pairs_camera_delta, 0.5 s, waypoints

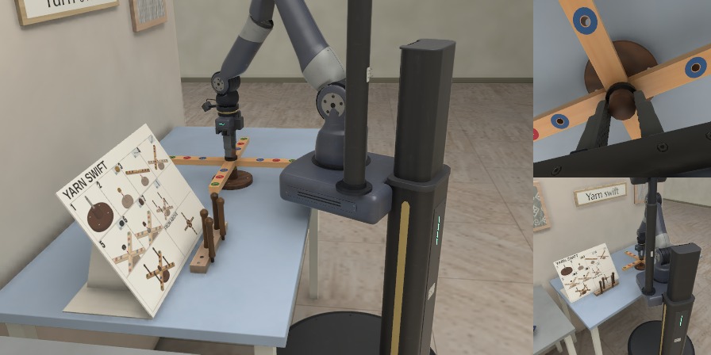R -114 -84 1642, 4 92 39, 28 -39 88, 31. Base. Camera 670, -4 -92 -39

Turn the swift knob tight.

position x=+0 y=+0 z=+0 rotation rx=+0.1 ry=+2.6 rz=+1.1 grip=+14 | base forward=+0 left=+0 turn_left=+0.0
